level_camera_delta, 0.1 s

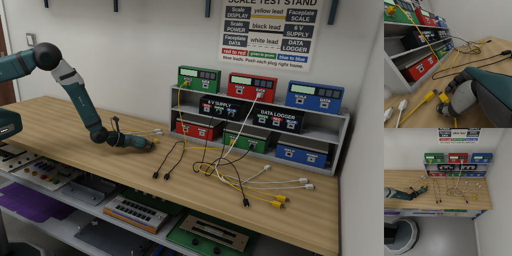R -176 569 1197, 40 47 79, 89 0 -46, 21, tips 15 22 125, 15 71 126, 6 44 74. Base. Camera 584, 2 37 93, 100 -5 0

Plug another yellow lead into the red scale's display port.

R502504503500500500499t500500500i500500500m500500500 B500500500
